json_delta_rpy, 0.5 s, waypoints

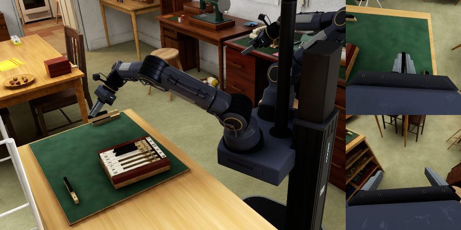R 298 -308 246, 80 14 -59, 24 -97 9, 110. L 650 409 122, 25 68 -69, 94 -34 0, 9. Base. Camera -545 1221 844, 59 -65 -48, -77 -63 -9

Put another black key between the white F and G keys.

{"right": {"position": {"x": 0.0, "y": 0.2, "z": 0.2}, "rotation": {"roll": 0.0, "pitch": -0.1, "yaw": 0.0}}, "left": {"position": {"x": -189.6, "y": 63.7, "z": -0.4}, "rotation": {"roll": -0.2, "pitch": -0.2, "yaw": -3.1}, "grip": 0.00}, "base": {"forward": -0.2, "left": 0.0, "turn_left": 0.0}}
